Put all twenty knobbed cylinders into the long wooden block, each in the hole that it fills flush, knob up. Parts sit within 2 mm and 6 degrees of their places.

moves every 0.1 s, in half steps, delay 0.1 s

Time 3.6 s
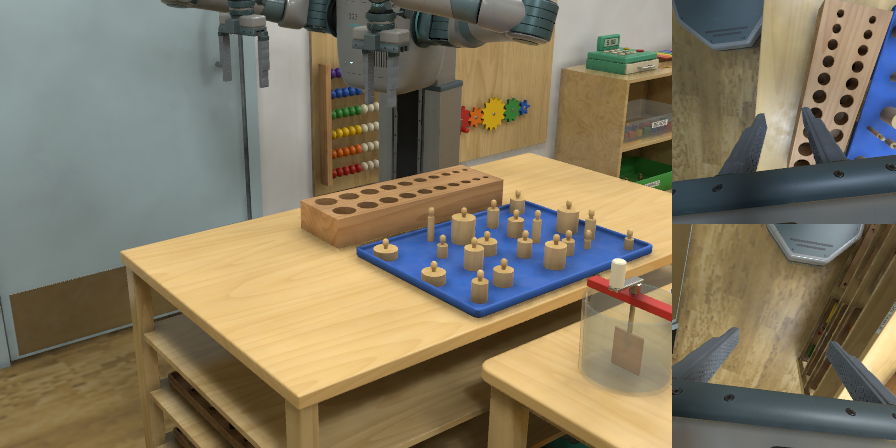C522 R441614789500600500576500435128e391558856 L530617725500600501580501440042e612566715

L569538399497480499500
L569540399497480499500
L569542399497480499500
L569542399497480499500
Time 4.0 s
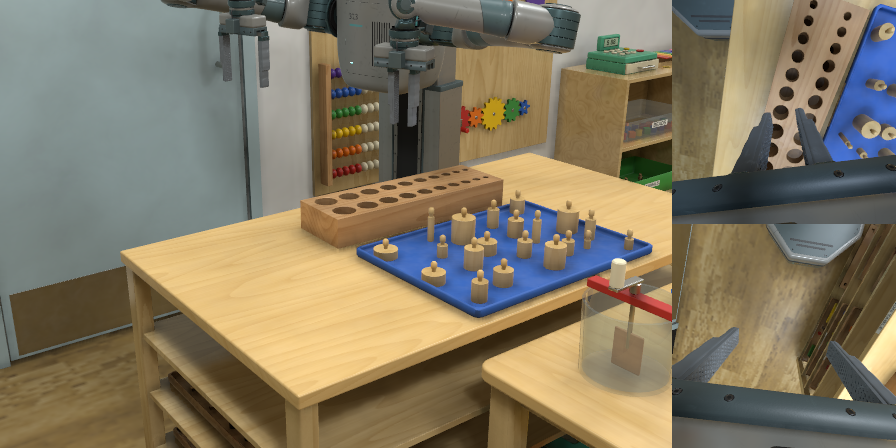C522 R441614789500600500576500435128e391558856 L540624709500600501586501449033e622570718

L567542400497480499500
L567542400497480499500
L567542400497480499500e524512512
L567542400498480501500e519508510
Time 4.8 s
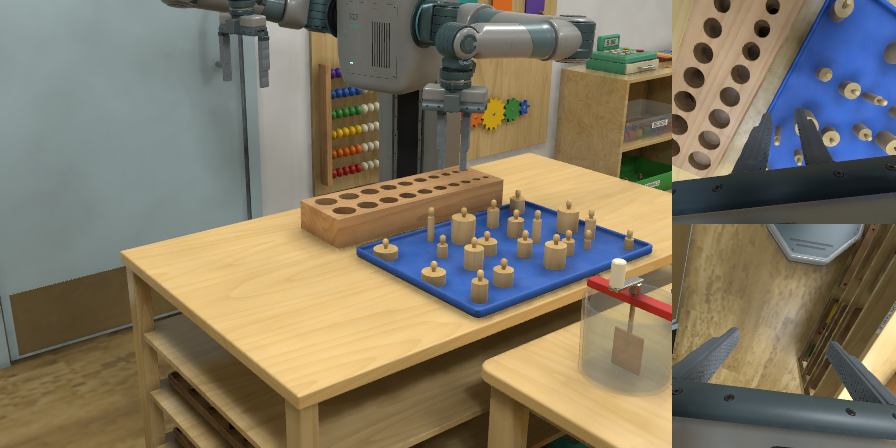C522 R442614789500600500576500435128e391558856 L566641671500600501596500473033e633577723

L554536417497480499500
L540528438496482500500
L523514464496486500500
L509504484
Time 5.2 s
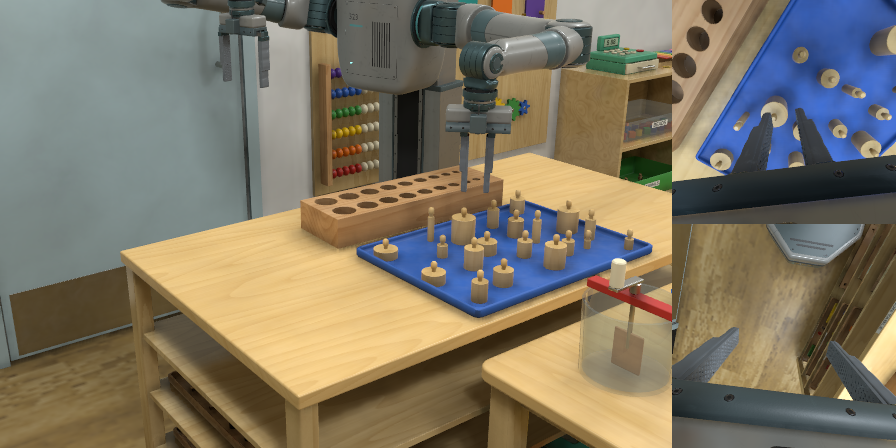C522 R441614789500600500576500435128e391558856 L574646659500600501599500483033e631579722

hold
hold
hold
hold
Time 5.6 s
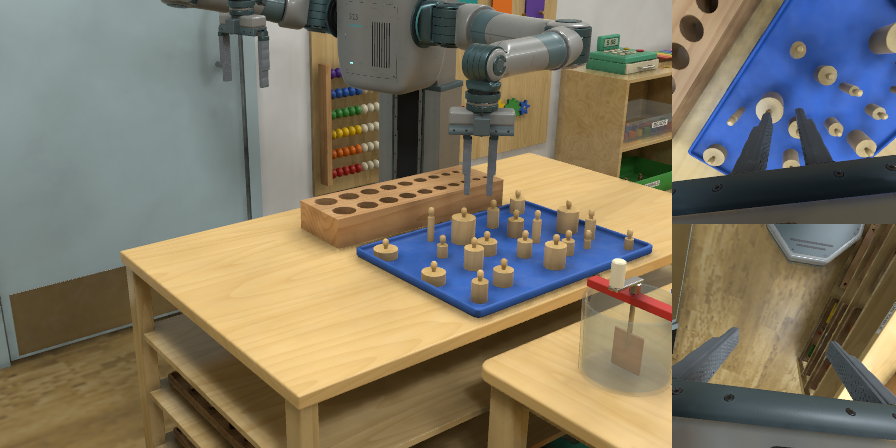C522 R441614789500600500576500435128e391558856 L574647657500600500599500485033e631579722

hold
L498494505
hold
hold
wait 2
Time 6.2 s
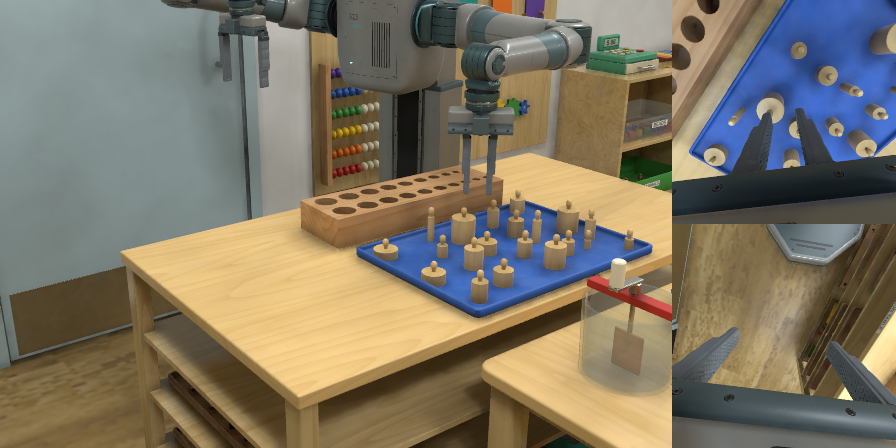C522 R441614789500600500576500435128e391558856 L574646658500600500599500485033e631579722

L475506503
L454516503
L455522504
L475524503
L493522503
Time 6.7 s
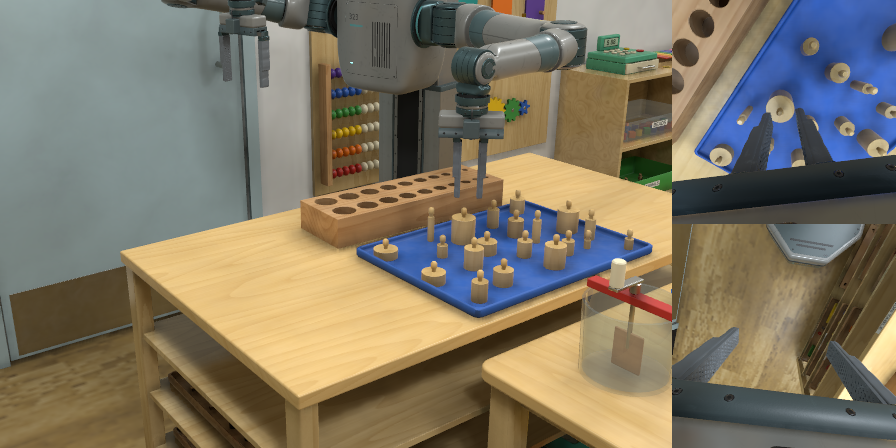C522 R441614789500600500576500435128e391558856 L568649658500600500599500485033e627580719

L501524502500500500490
L501532504
L501538502
L499530503
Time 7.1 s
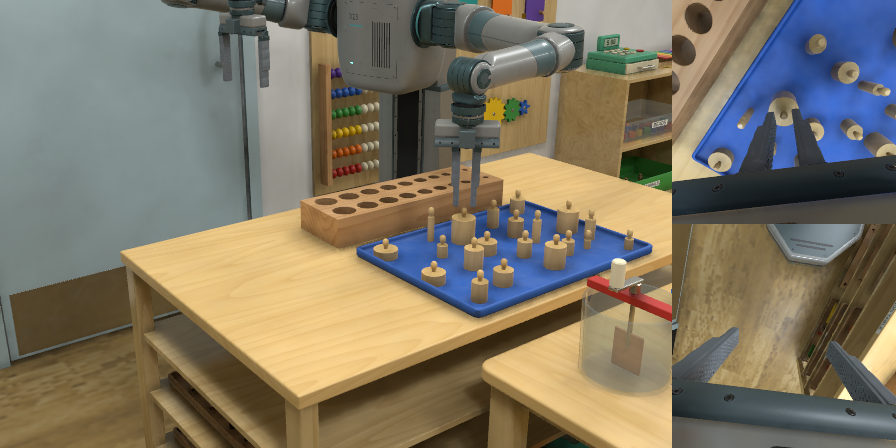C522 R442614789500600500576500435128e391558856 L568654658500600500599500485023e626581719

L499518503
hold
hold
hold
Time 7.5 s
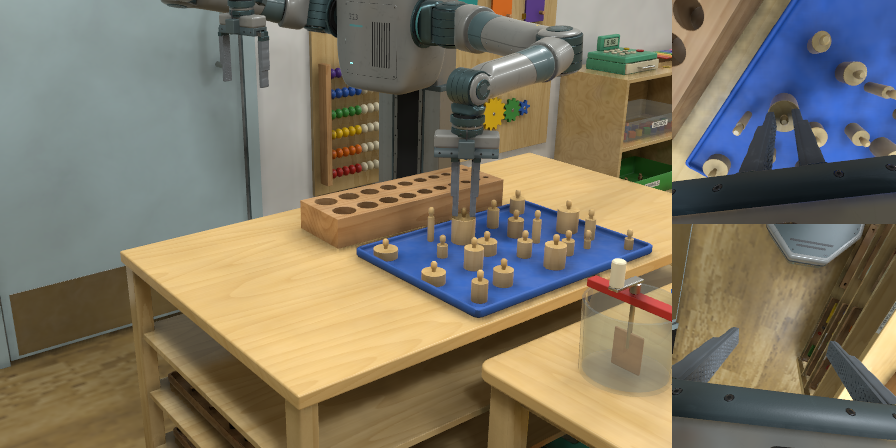C522 R441614789500600500576500435128e391558856 L567658658500600500599500485023e626583719

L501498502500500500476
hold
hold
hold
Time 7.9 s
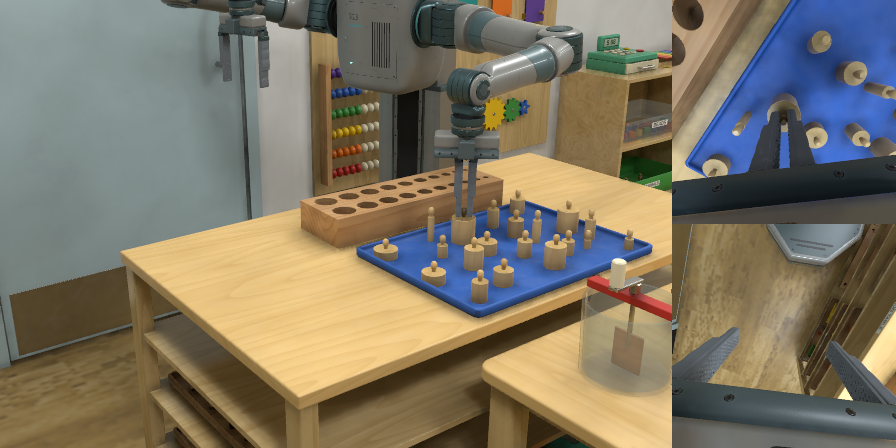C522 R441614789500600500576500435128e391558856 L567659658500600500599500485010e626583719

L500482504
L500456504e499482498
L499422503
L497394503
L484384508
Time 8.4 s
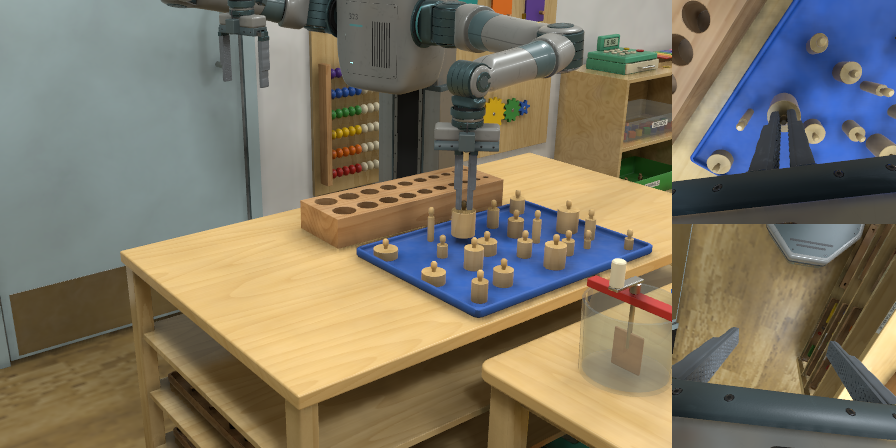C522 R442614789500600500576500435128e391558856 L567653658500600500599500485011e627580719

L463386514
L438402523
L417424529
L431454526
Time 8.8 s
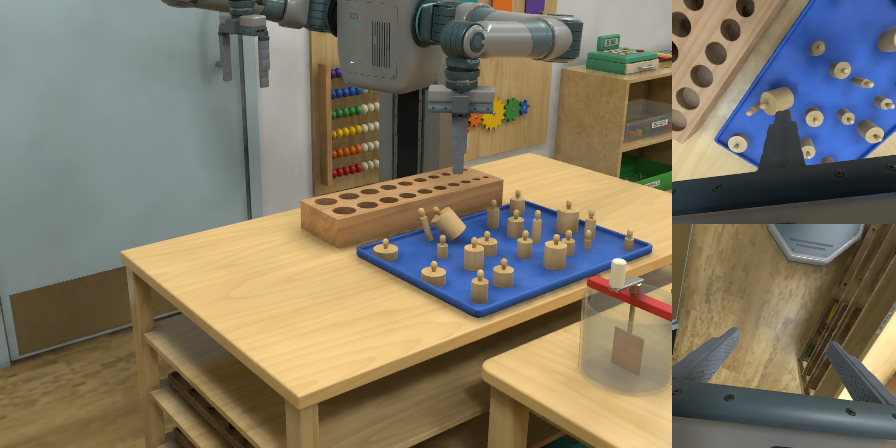C522 R441614789500600500576500435128e391558856 L560632660500600500599500485000e621574717

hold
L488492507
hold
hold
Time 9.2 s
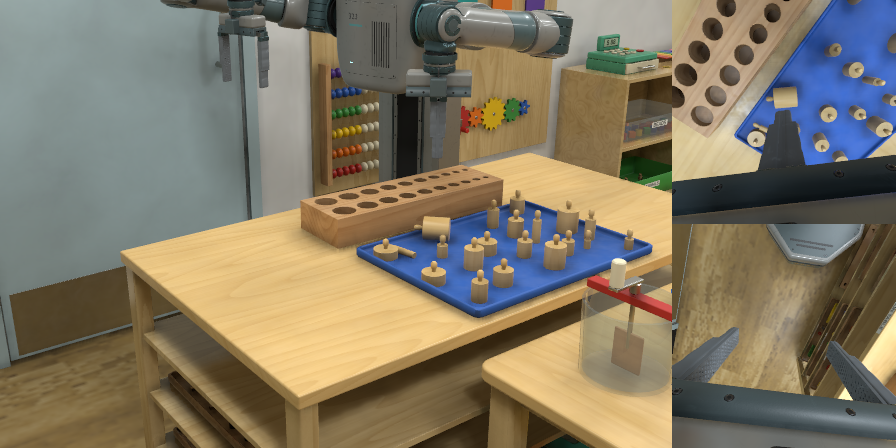C522 R441614789500600500576500435128e391558856 L553628662501600500599499485000e618573716

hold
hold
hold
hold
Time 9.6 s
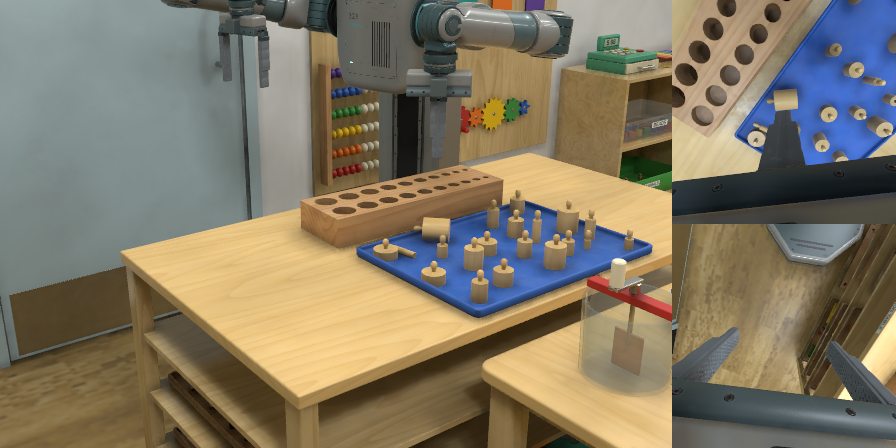C522 R441614789500600500576500435128e391558856 L553628662500600500599500485000e618573716

L498506501492486497540
L497516499486474490540
L497524497482464487540
L494526496480462486524
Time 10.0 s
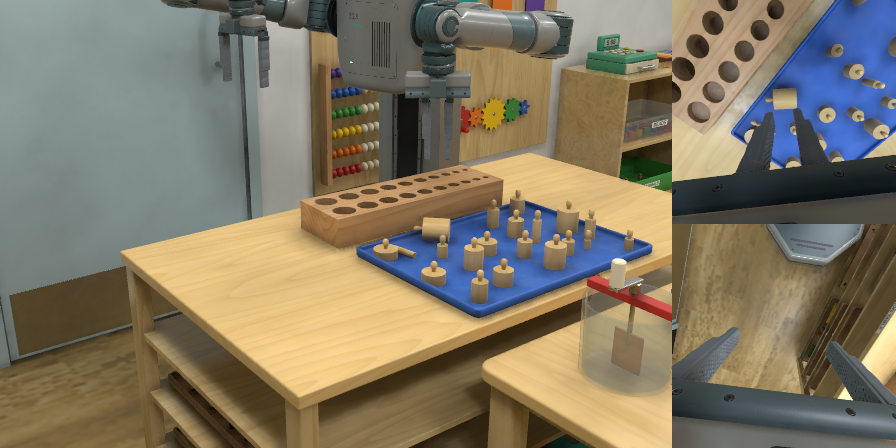C522 R442614789500600500576500435128e391558856 L553629662503600497600497492040e618573716

L496526495480462486500
L497526497480462486500
L497524497481462488500
L495524498481460488500
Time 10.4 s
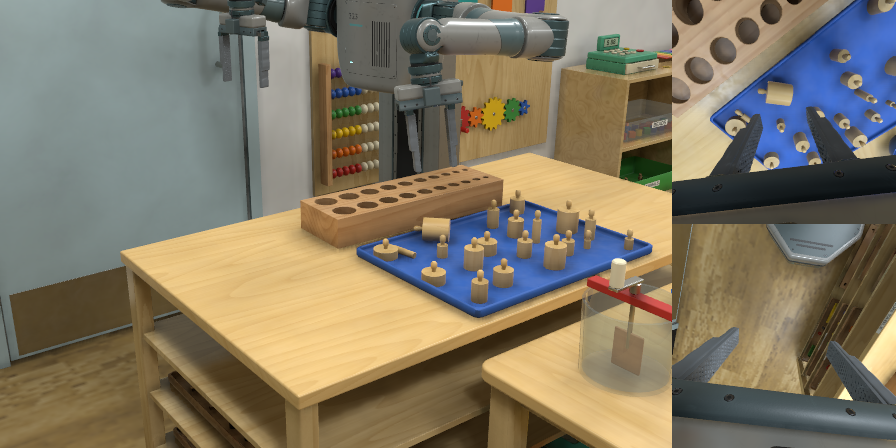C522 R441614789500600500576500435128e391558856 L552635661513598487598489516064e616575715

L497524499480460486500
L497526499480462486500
L497524499480462486500
L497524499481462488500
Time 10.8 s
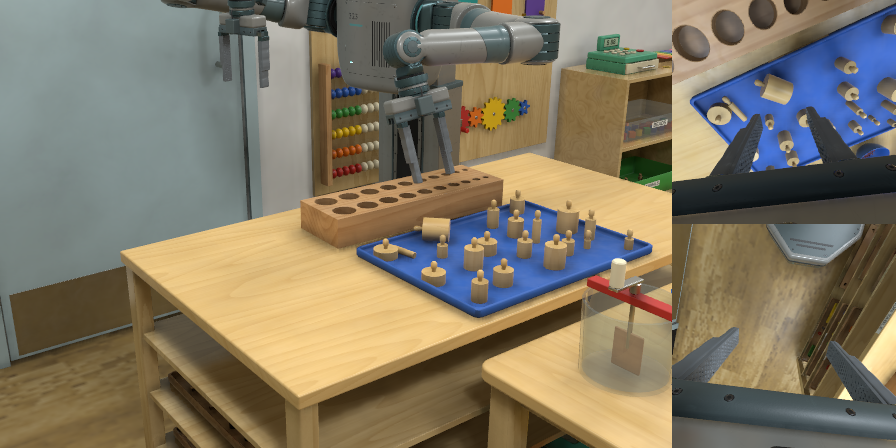C522 R441614789500600500576500435128e391558856 L552640660526594479589485543064e609577713

L496524501480462486500
L498524501480462486500
L496522501480462486500
L498522501480460486500
